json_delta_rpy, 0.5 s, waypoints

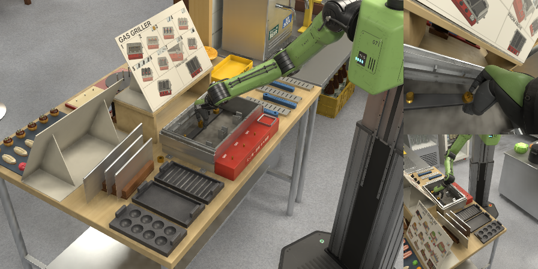R 360 -529 871, -1 -3 -100, -9 -100 3, 20, tips 15 22 125, 15 70 125, 7 44 74, -10 41 66. Base. Camera 1189 837 2008, -42 -68 -60, -85 52 0

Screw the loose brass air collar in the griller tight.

{"arm": {"position": {"x": 0.9, "y": -0.7, "z": -1.2}, "rotation": {"roll": 0.0, "pitch": 0.0, "yaw": 2.0}, "grip": 0.13, "thumb": {"thumb_x": 0.0, "thumb_y": 6.0, "thumb_z": 0.0}, "index": {"index_x": -0.2, "index_y": -4.2, "index_z": -0.2}, "middle": {"middle_x": -0.1, "middle_y": -0.1, "middle_z": -0.6}, "ring": {"ring_x": 0.0, "ring_y": -0.1, "ring_z": -0.8}}}
